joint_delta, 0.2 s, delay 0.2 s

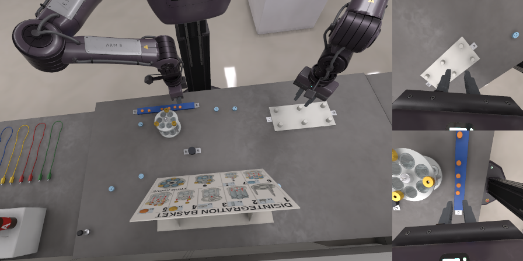R joints 88 32 -119 129 -67 -20 91, 277 -110 88, 0 -1 -100, -100 -5 0, 22. L joints 112 67 -127 111 -71 1 -99, 420 338 157, 0 0 -100, -77 -64 0, 30. Torso joints 818. Base. Camera 746 -42 790, -40 -2 -92, 14 99 -9

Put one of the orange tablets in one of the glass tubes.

R465495479468531464463500 L500501500500500500500500 B500500500
